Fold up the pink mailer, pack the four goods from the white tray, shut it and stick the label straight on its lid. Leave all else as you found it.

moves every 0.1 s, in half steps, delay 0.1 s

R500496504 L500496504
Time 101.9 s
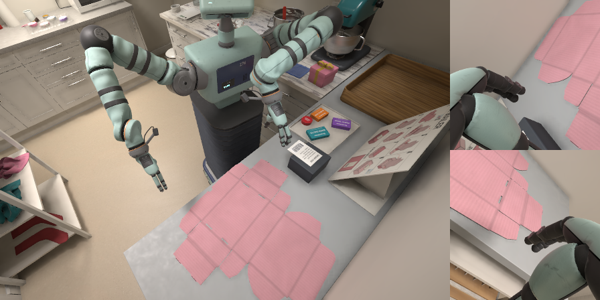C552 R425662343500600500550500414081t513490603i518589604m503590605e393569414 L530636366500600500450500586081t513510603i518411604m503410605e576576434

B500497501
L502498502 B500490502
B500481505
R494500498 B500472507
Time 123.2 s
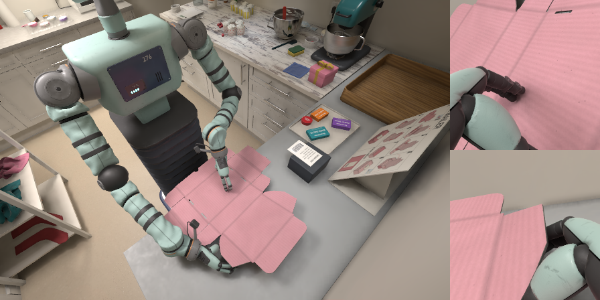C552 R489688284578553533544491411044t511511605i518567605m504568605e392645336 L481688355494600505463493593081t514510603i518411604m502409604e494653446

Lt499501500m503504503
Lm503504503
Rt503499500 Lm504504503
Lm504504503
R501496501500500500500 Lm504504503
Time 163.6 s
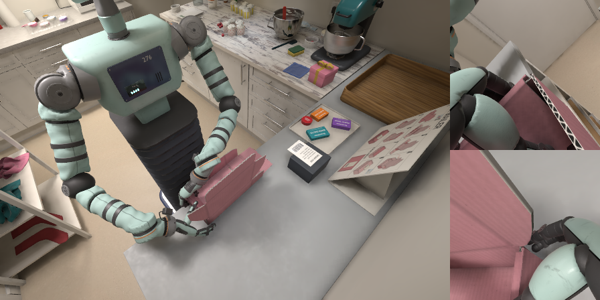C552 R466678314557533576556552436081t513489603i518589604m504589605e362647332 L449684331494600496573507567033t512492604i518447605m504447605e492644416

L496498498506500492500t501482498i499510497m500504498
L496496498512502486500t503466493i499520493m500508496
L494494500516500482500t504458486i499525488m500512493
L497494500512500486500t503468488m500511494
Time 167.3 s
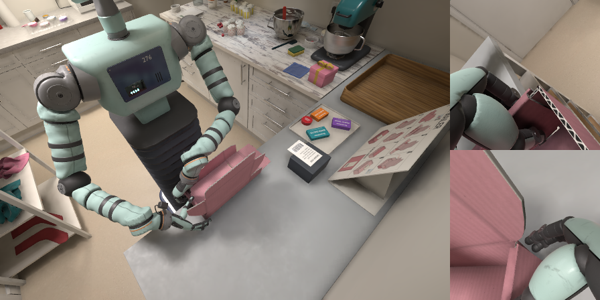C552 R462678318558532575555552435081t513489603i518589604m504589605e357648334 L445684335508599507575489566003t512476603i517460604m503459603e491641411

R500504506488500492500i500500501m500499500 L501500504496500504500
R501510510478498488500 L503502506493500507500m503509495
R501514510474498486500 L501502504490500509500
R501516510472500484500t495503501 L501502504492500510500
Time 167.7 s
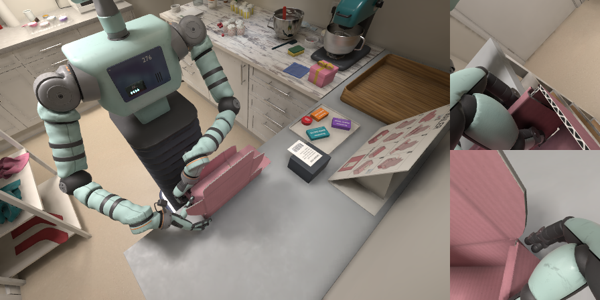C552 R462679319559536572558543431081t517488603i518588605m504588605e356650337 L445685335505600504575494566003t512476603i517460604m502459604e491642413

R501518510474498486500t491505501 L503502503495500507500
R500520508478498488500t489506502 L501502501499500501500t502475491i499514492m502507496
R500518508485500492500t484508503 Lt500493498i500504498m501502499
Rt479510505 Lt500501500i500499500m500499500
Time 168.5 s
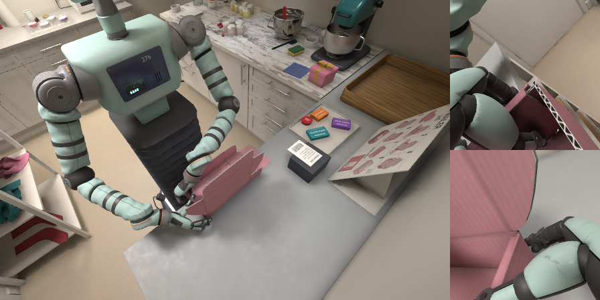C552 R462682319563541566562524426081t534485600i518587605m504588605e355653342 L445686335501600500575500566008t511478603i517458604m502458604e491644416

Rt465514502 Lt501509501i500483501m500485501
Rt466514502 Lt501507501m500485501
Rt467514502 Lt501502501i500491501m502490501
Lt501498501
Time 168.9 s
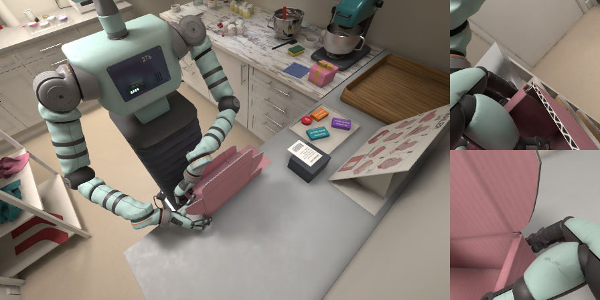C552 R462681320563541566562525426081t530487602i518587605m504588605e355653342 L445686335500600500575500566029t512486604i517444605m501444605e491644416

Rt469515502 Lt501496500
R500514506496500498500 L501492501t501500500i500496500m501496500
R501512504501500501500 L501472501497500503500
R501508504504500504500t470515502 L504448502497500506500t500502500
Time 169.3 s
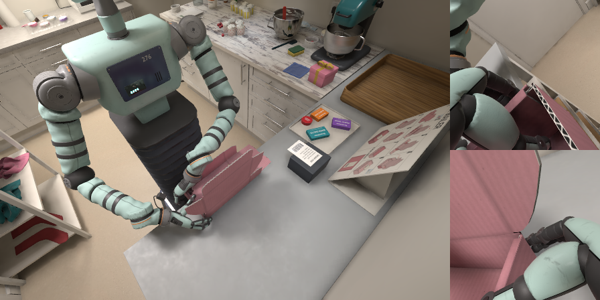C552 R462681320563541566562526426081t529487602i518587605m504588605e355653342 L445685335500600500575500566032t513483604i517439605m503439605e491644416

Rt472516502 L508426503495500507500
L511420506495496507500t500499500i500501500
L523446517503484506500t500492499i500505499m500503499e525494515
R501510501499500499500i500502499m500501500 L534478526511472506500t500497500i500502500m500503500e520504528
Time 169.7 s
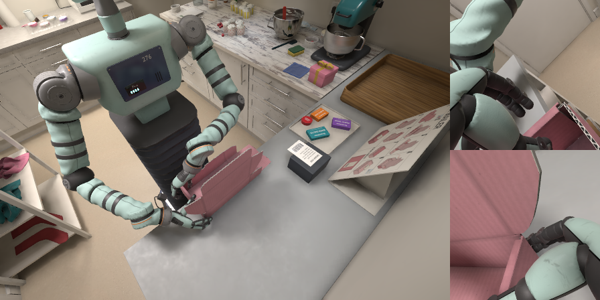C552 R462681320561540568561531427081t524488603i518587605m504588605e355652341 L446671336496600496574505567036t513485604i517437605m503436605e497640416

R503502500508500503500 L540494529515468505500t500492499i500505499e520504531
R503496497515500508500t477515502 L541500528515468502500t501485497i500510498m500505499
R505492493518502511500t479514501 L540504526515468502500t500502500i500499500m500501500
R503488492521502511500t481514500 L540506526515468502500m500499500
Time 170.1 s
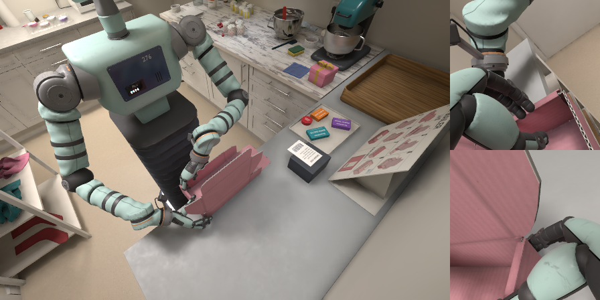C552 R462679320560537571559539429081t515490603i517586605m504589605e356651338 L454668342493600504556500583021t513475603i517443604m503440605e501641423

R503486492521502511500t486512500 L540508523515468502500t499510502
R503484494521502511500t491508500 L539514522517468504500
R501486499515502508500t497504500i500504499 L539520519518470505500
R497488497508502503500t501500500 L537524515518470505500
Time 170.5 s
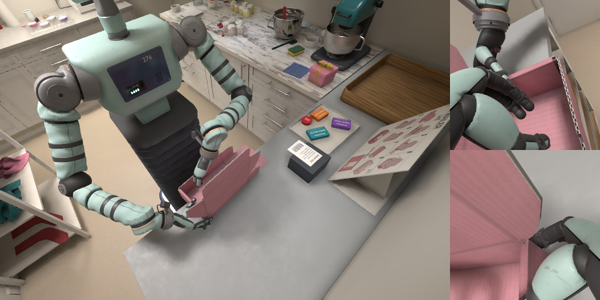C552 R464677319558531575553555436075t499500604i517586605m504589605e358648333 L463671348488598514534491594030t513482604i517439605m503439605e505641429

R488492489t512491500 L539528513518470502500
R473496476t513489500e487498501 L539530510520472504500
R453494457499502496500t511491499 L539530508520472504500
R442490442496504490500t505503500i500494501m500496500 L539532508520472504500
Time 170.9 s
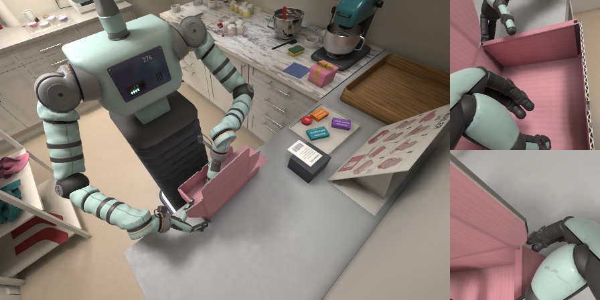C552 R461675315558529576552559438081t507494604i518589604m504589605e357647332 L472677350480595525513477597031t512483605i517439605m503439605e507641431

R459482443488506484500t502512501i500488501m500490500 L534536507517474504500
R481476455483506478500t501512501i500486501m500487500 L525538507513478502500e489510502
R496472469479506473500t501509501i500489500m500487500 L514534506508488500500
R507470478477506472500t501505499i500495500m500495500 L504524504
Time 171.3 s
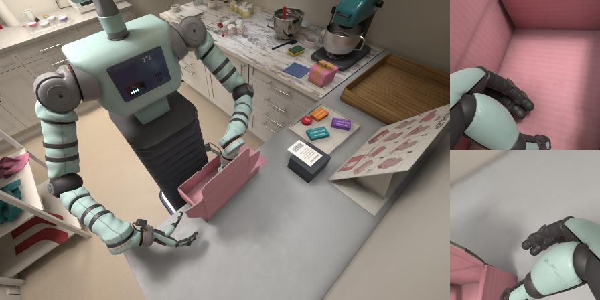C552 R452672303564527571556547432066t512500606i517578605m504580605e352646333 L479685352471590532495465594031t512483605i517439605m503439605e506642432

R511470479477504475500t500503498i500497500m500496500 L501514504m500498502
R514470479477504475500t500505500i500492500m500495500 L501512507m500495503
R514472479479504473500t500499500i500499500m500498500
R514472479479506473500t500507500i500496500m500497500 Li500497501m499493504
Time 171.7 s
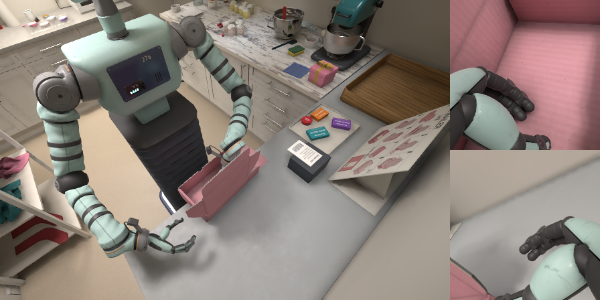C552 R454666297572525565561522424052t513507605i517571605m504573605e354649337 L479687351471590532493465593028t512483605i517441605m504443603e505642432

R514470479479506473500t500499499i500503500m500501500 Lm499492505
R512472481477504475500 Lm499490505
R511476485481504479500 Li501496501
R509482489487502485500t500498500 Lm499489505
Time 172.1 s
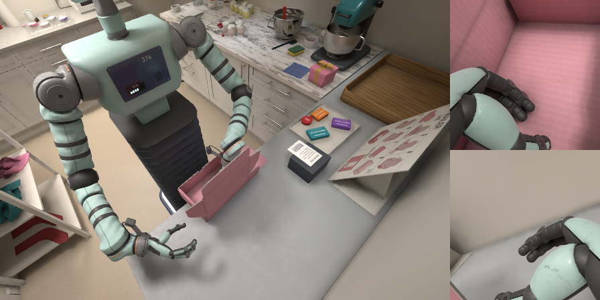C552 R457660292579520558560497420050t513508604i517570605m504572605e361652340 L479687351471590532493465593028t512483605i517441605m504444603e505642432

R504490496493502493500 Lm499488505
R503494500i500501500 Li500496501m498487505
Li500496501m498486505
Lm498485505
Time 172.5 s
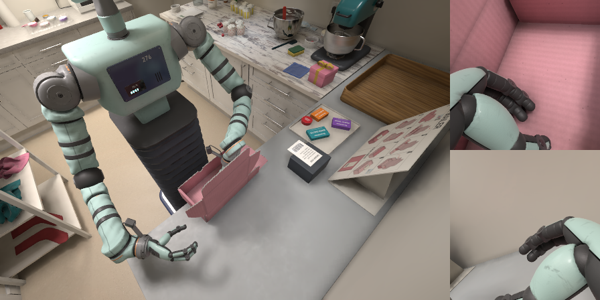C552 R458658290581518556558488420053t513506604i517571605m504572605e364653341 L479687351471590532493465594029t512483605i518440605m504443604e505642432

Lm498484504
R501498501 Li500496500m498483504
R503498500
Lm498482504
R503498500 Lm498481504
hold
Lm498480504
Lm498479504
R517498509500496500500
R540498520500492500500 Li500498500m498478504
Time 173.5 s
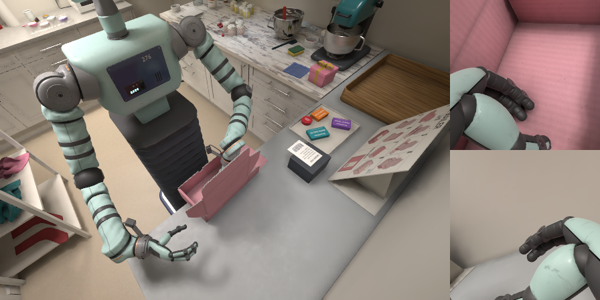C552 R458658290581518556558488419053t513506604i517572605m504572605e364653341 L479687351471590532493465594030t512483605i518438605m504442604e505642432

R532498538500492500500
R503500557500494500500 Li500499500m498477504
R484502569
R485504576t500501500 Lm497475504
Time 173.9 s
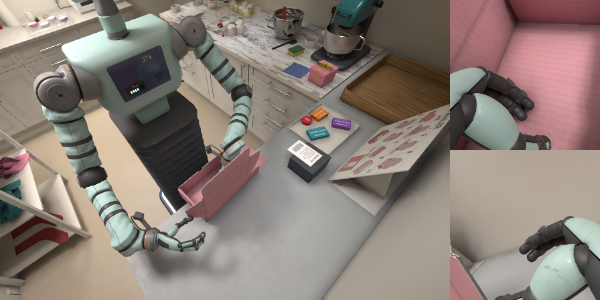C552 R462658298578518560562488423053t513507604i517572605m504572605e365654344 L479687351471590532494465593030t512483605i518438605m504442604e505642432

R499502574t500505500i500495500m500495500
R519502569t501505500 Li499500500m497474503
R534500556t501504500i500495500m500495500e514514536
R540498542t501503500i500495500m500495500 Lm498473503
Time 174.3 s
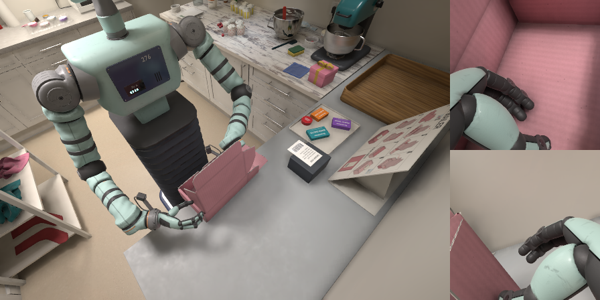C552 R462659314578518560562488423042t512514604i517569605m504569605e360658354 L479687351471590532493465593031t512483605i518438605m503442604e505642432

R541500528t501503500i500495500m500495500e518502505 Li500501500m498473503
R537498517i500495500m500495500e511496488 Lm498473503
R531500510t501498501i500495500m500495500e508496488 Lm498473503
R524500505i500494500m500495500
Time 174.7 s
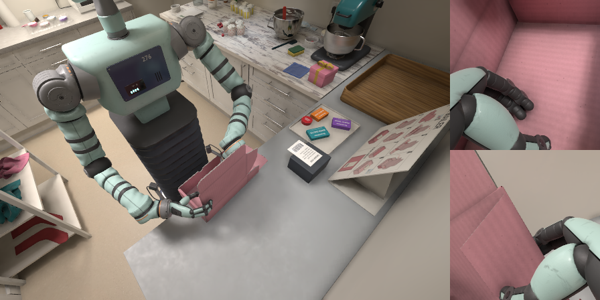C552 R469659321578518560563488423033t512517604i517563605m504563605e363659356 L479687352471590532493465594031t512483605i517438605m503440604e505642432

R517498504i500494500m500495500 Lm498472503
Rt500499500i500494500m500495500
Ri501500500m500495500
Rm500498500
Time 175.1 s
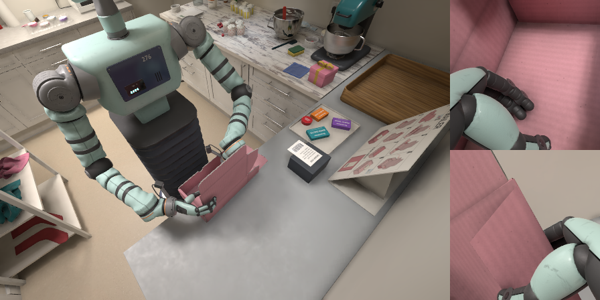C552 R473659322578518560562488423031t512513605i517558606m504557605e365659355 L479687352471590532493465593031t512483605i517438605m503441604e505642432

R503500500t501510498i500494498
Rt502518497i499489497m500497498
Rt502522495i499486496m500495497 Lm498472503
Rt501516496
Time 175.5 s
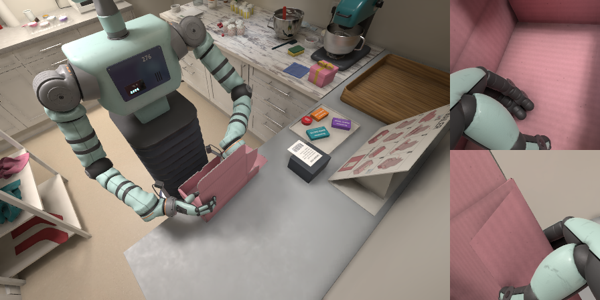C552 R473659322578518560562488423024t513519604i518555605m504555605e365659355 L479687352471590532493465593031t512483605i517438605m504440604e505642432

Rt500510497i500488496m500495499
Rt500506499i500489497m500496500
Ri499490497m500496500
Rt500507498i499489496m500496499
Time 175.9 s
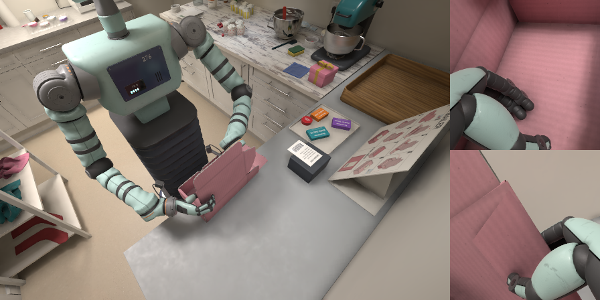C552 R473659322578518560562488423006t513530602i518548604m504549603e365659355 L479687352471590532493465594031t512483605i517438605m504440604e505642432

Rt500509497i499489496m500496499
R499500496t500504499i500495499m500499500
R493498493t501500500i500501500m500501500 Lm498471503
R484498485t500499500i500502500m500502500
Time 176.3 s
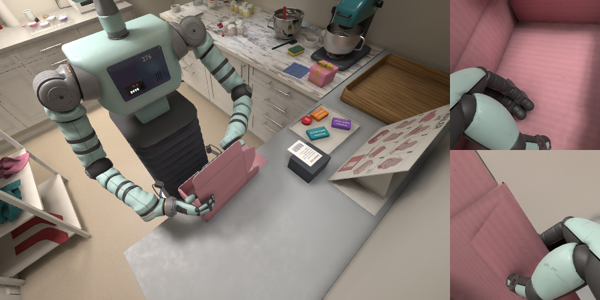C552 R473659322578518560562488423005t513530602i518547604m504548604e365659355 L479687352471590532493465594031t512483605i517438605m504440604e505642432

R474498477t500498500m500502500
R463498468t500498499i500501499m500502499 Lm497472503
R455498462t500501499i500499499m500500499
R442502466t500497500i500503499m500504499
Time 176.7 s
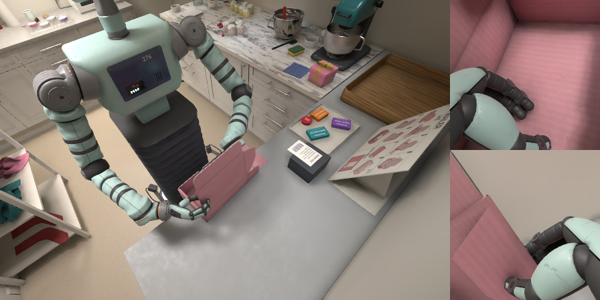C552 R467658318578518560562488423013t513526603i518552605m504552604e361658354 L479687352471590532493465594031t512483605i517438605m504440604e505642432

R429508478t500491502i500510500m500510501 Lm497471503
R429512502495498507500i500511501
R442512528491498519500t500493501
R457510542487498528500t500496501
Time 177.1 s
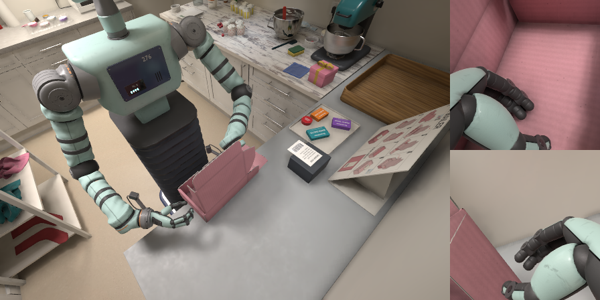C552 R452660314577521560563488423027t513520604i518560605m504560604e350657354 L479687352471590532493465593031t512483605i517438605m504440604e505642432

R472506541487496531500e446480497
R484504539486496532500t500498500e462482491 L502500509501500501500t500506500i501494500m497464500
R493504536486496532500t500499500e475486487 L505478514m497463499
R504502537486496532500 L514468522494492503500m498466498
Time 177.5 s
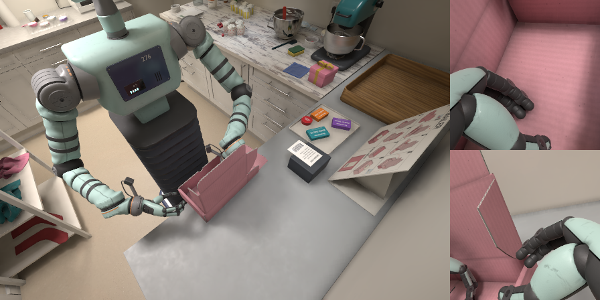C552 R444663323569544558566495425034t513516605i518562605m504563605e338653354 L479686353471590531493465594035t512484605i517437605m503436605e506642433

R514500536484496533500 L528470531483484505500i500498500m499481497
R522500537484498533500 L535476539476480503500m502514501
R529500538486498532500 L538482542474478502500m502525502
R535498539486498532500 L538484542474476504500m502524501
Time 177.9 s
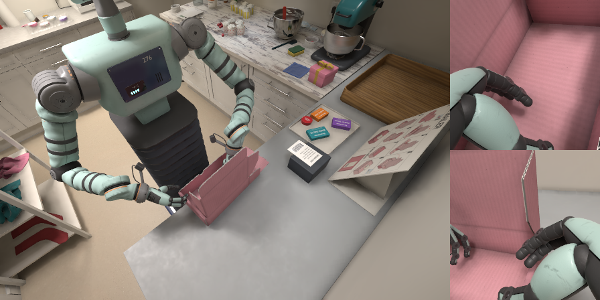C552 R447665331554566553568503427035t513515604i518563605m504563605e340653351 L485680358467593518484476596056t512489605i518433605m501407605e509643445

R539502535484498533500 L538488539474476504500m501514499
R545516532486496529500 L538490536476478503500
R551536532487498525500 L538492533476476503500
R554558530492498518500 L538496530476476506500m500501500
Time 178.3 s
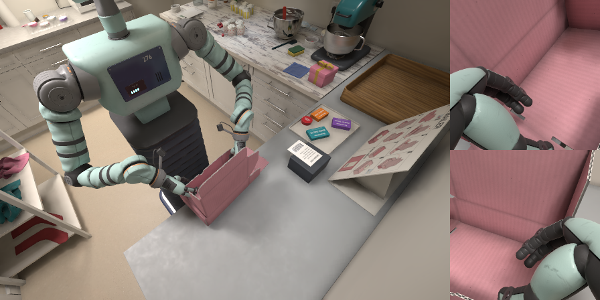C552 R455667338536582545568511427035t513515604i518563605m504563605e354655346 L493678366463593494467493594044t512489605i518433605m503432605e506644464

R551574524 L538498527476476506500e462512559
R537574517 L538502525478474506500
R519562509 L537506520481474509500
R506546503 L539508516481474512500
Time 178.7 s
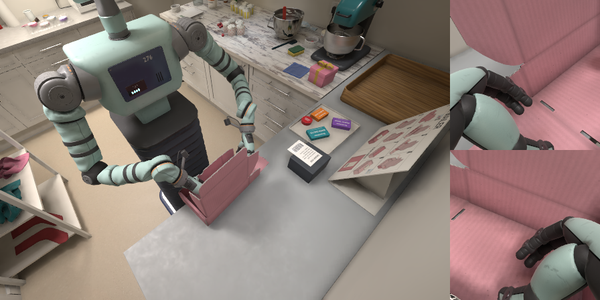C552 R466683343528586543567514427035t513515604i518563605m504563605e365657350 L502678371462588470449508586044t512489605i518433605m503432605e498647477

R500532500 L539510513481472512500
R496524501m499503502 L543514509481472512500
L548518500481474512500
Rm499506505 L546518482487482509500
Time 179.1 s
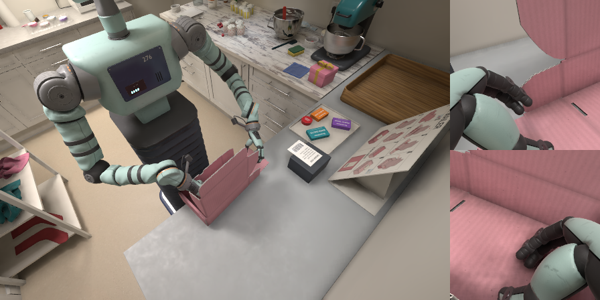C552 R468688343530586542568512427033t513515604i518563605m505559601e365658351 L512680373463578450432513572044t512489605i518433605m503432605e492648482

Rm498506506 L540516464494490505500
Rm498507506 L526510466
Rm498508507 L511504482
L502498496
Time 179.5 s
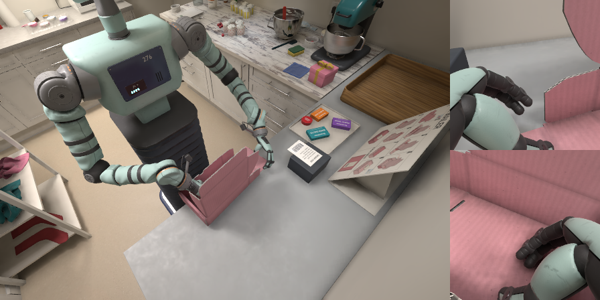C552 R468688343530586541568511427033t513515604i518563605m505559602e365658351 L521684368464573442425514565044t512489605i518433605m503432605e493650477

R493520504m497510507
Rm497512507
Rm496513507
Rm496513507
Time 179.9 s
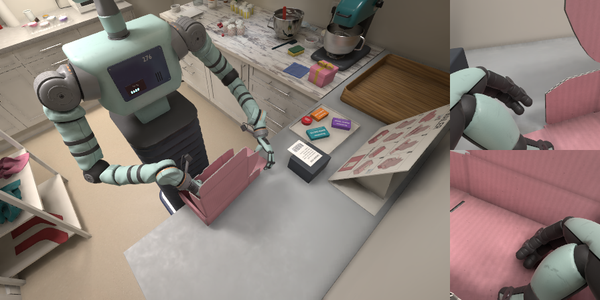C552 R467688343530586541568511427033t513515604i518563605m505559603e365658351 L521684368464573442425515565044t512489605i518433605m503432605e493650476

Rm496514506 L500500494
Rm495515506
L502500496
Rm494516505
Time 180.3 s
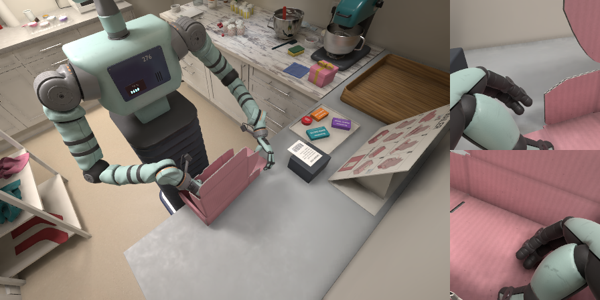C552 R467687343530586541568511427033t513515604i518563605m504559604e365658351 L521684367464573442425515565044t512489605i518433605m503432605e493650476

Rm494517505
L497498494
Rm494518505 L486498475
L469500460
Rm495518505 L449502476
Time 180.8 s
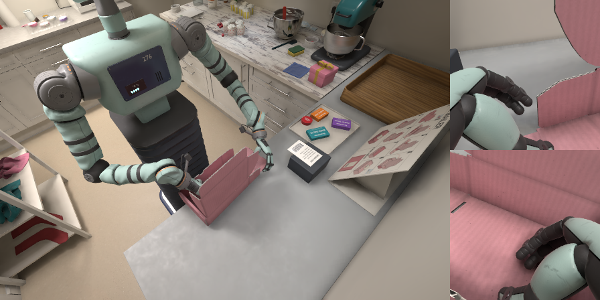C552 R467687344530586541568510427034t513515604i518563605m503560604e365658351 L518684364464573442425515565044t512489605i518433605m503432605e492651474

Rm495519505 L432502502
L420502513
Rm495520505 L416500506
L420500478
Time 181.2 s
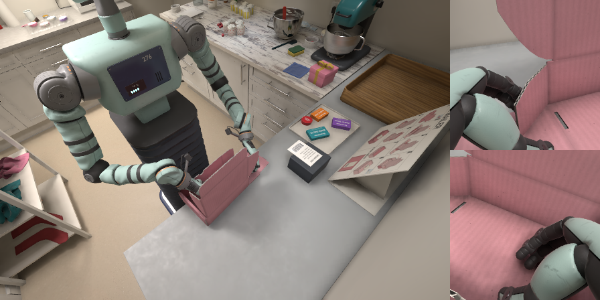C552 R467687344530586541568510427034t513515604i518563605m503561604e365658351 L503685365465573442425515564045t512489605i518431605m503432605e479657474

Rm495520504 L432500448i500502500
L460500429i500503500
Rm495520504 L486500421e506508435
L502502436e532500452
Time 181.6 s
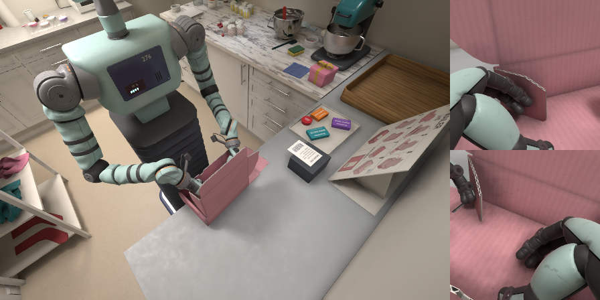C552 R467687344530586541568510427034t513515604i518563605m503562604e365658351 L490685354464573442425515564043t512489605i517433605m503432605e467661466

L511500455e537496469
L511500476i500499500e523496484
L506496492t500498500i500503500m501502500e510498496
L508480512t500496500i500505500m500505500e509498516
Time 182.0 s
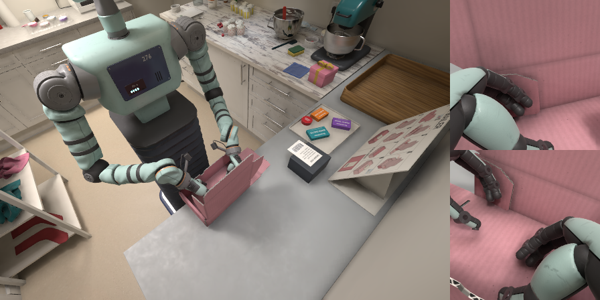C552 R467687344530586540568510427036t513515604i518563605m503564604e365658351 L491684347465573442425515564042t512489605i518433605m503434605e472661458

Rm495517505 L514460530t500495500e514494533
Rm495516505 L520446552503502503500t500495500i500503500e527488551
L528444569504504507500t501491499i500506499m500502500
Rm495516505 L536470581511510515500t501482496i500512498m501506499
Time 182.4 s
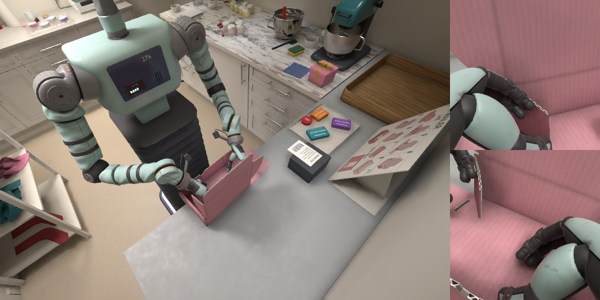C552 R467687344531586541568510427035t513515604i518563605m504563604e365658351 L494675356463573443425513565032t513483605i518439605m503439605e476659465

L540500586517516522500t500501500i500499500m500499500
L541528584519518526500
Rm495515505 L537544583516516523500m500497501
L509542581510512518500
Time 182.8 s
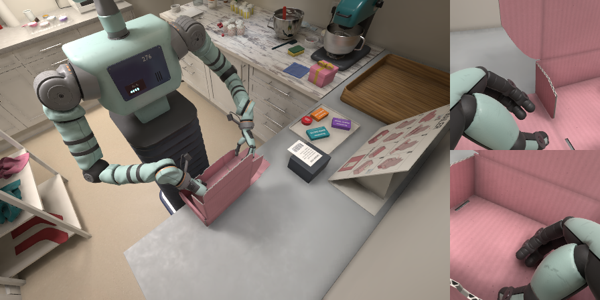C552 R467687344531586540568510427035t513515604i518563605m504563604e365658351 L501677375446572456432494573028t513480604i518440605m503439605e491649481

L472534571507506510500t500501500e480476561
L446524524
L443516473
L486508437
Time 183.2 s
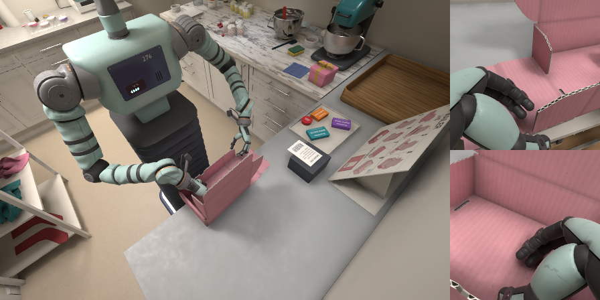C552 R467687344531586540568510427035t513515604i518563605m504564604e365658351 L494684386440570461436487575031t513482604i518439605m504439606e490644493

Rm495514505 L527502419
L526500409
L500498408
L461498422
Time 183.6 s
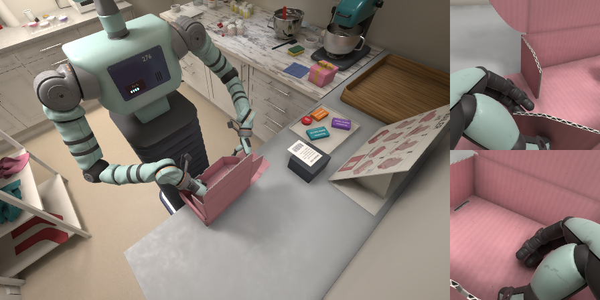C552 R467687343531586540568510427035t513515604i518563605m503562605e365658351 L496684369440570461436487576032t512484604i518439605m504439606e493650478

L434498441t501498500
R500498497500500500500 L515498511500500500500
Lt502499500
Lt501500500
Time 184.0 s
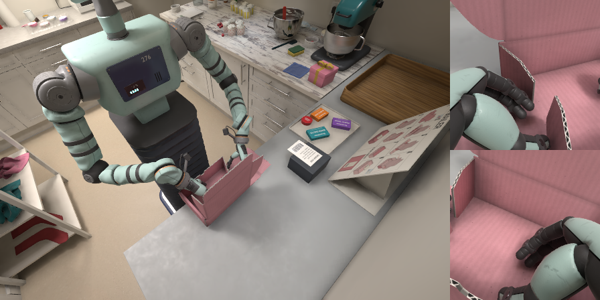C552 R467686343531587539568508427037t513515604i518563605m501567608e365658351 L494684364440570461436487576030t512482604i517439605m504439606e491653470

Rm497510501
R499510499m499509500
Rm500508500
Rm500507500
